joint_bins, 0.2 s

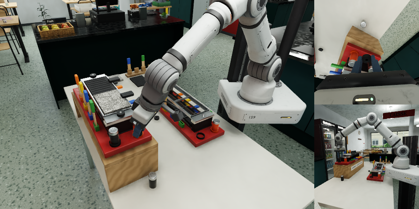R joints 50 37 83 -23 53 78, 426 -536 273, -14 -31 -94, 90 -43 1, 27. Torso joints 611. Base. Camera 937 -472 719, -83 -1 -56, -1 100 0

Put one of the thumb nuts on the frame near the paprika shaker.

134 103 166 134 98 76 0 128 128 128 128
